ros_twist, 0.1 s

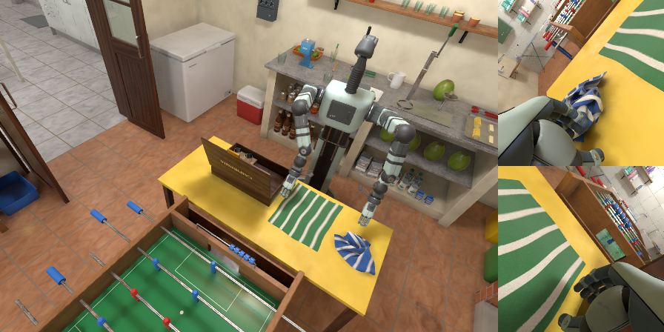R 583 -71 77, 2 0 -100, 100 -7 2, 34, tips 13 18 104, 18 64 105, 3 65 105, -10 66 102. L 533 338 86, 0 1 -100, -100 -2 0, 33, tips 13 -17 104, 18 -62 105, 3 -64 105, -10 -66 102. Base. Camera 1598 138 1281, -64 -30 -71, -49 87 8

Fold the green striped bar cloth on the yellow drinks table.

right_twist: {linear: {x: 0.008, y: 0.028, z: -0.135}, angular: {x: 0.00, y: 0.06, z: -0.07}}
right_gripper: {position: 0.040}
right_thumb: {thumb_x: 0.000, thumb_y: 0.000, thumb_z: 0.000}
right_index: {index_x: 0.000, index_y: 0.000, index_z: 0.000}
right_middle: {middle_x: 0.000, middle_y: 0.000, middle_z: 0.000}
right_ring: {ring_x: 0.000, ring_y: 0.000, ring_z: 0.000}
left_twist: {linear: {x: 0.106, y: -0.208, z: -0.049}, angular: {x: -0.02, y: 0.03, z: -0.17}}
left_gripper: {position: 0.040}
left_thumb: {thumb_x: 0.000, thumb_y: 0.000, thumb_z: 0.000}
left_index: {index_x: 0.000, index_y: 0.000, index_z: 0.000}
left_middle: {middle_x: 0.000, middle_y: 0.000, middle_z: 0.000}
left_ring: {ring_x: 0.000, ring_y: 0.000, ring_z: 0.000}
cmd_vel: {linear: {x: 0.000, y: 0.000}, angular: {z: 0.00}}
